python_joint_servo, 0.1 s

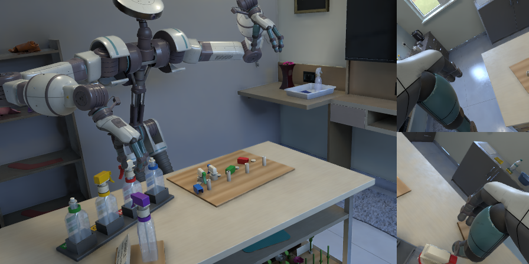R joints 90 82 -73 103 80 -52 13, 681 -518 216, -1 0 -100, 98 18 -1, 45, tips 21 25 153, 33 90 154, 9 91 154. L joints 78 71 -21 128 77 -103 43, 545 365 467, 0 0 -100, -100 0 0, 119, tips 21 14 152, 30 -130 154, 6 -130 154. Torso joints 507. Base. Camera 1637 -1059 656, -72 63 -31, 68 73 -9
right.servo_j([1.564, 1.433, -1.272, 1.796, 1.388, -0.915, 0.223])
right.gripper.move(0.045)
right.move_thumb(0.021, 0.025, 0.153)
right.move_index(0.033, 0.090, 0.154)
right.move_middle(0.009, 0.091, 0.154)
left.servo_j([1.358, 1.232, -0.362, 2.231, 1.342, -1.791, 0.759])
left.gripper.move(0.119)
left.move_thumb(0.021, 0.014, 0.152)
left.move_index(0.030, -0.130, 0.154)
left.move_middle(0.006, -0.130, 0.154)
torso.move(0.507)
base.move(0.000, 0.000, 0.000)

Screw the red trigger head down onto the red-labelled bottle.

right.servo_j([1.548, 1.443, -1.278, 1.806, 1.376, -0.890, 0.228])
right.gripper.move(0.052)
right.move_thumb(0.021, 0.021, 0.153)
right.move_index(0.033, 0.093, 0.154)
right.move_middle(0.009, 0.094, 0.154)
left.servo_j([1.357, 1.234, -0.360, 2.232, 1.344, -1.789, 0.759])
